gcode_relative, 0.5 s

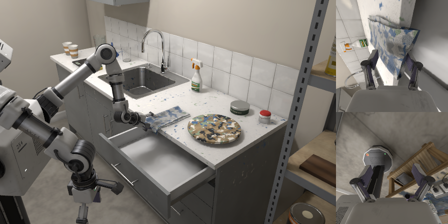R 470 -284 1059, 0 0 -100, 0 -100 0, 96. L 542 488 921, 61 62 -50, -35 -36 -87, 69. Camera 754 -840 1727, -8 87 -48, 100 9 -1

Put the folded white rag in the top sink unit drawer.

T1 G91 G1 X0.0 Y-0.4 Z-0.1
T2 G91 G1 X-8.8 Y-8.6 Z12.3 A-4.2 B4.6 C-0.2 S39.1
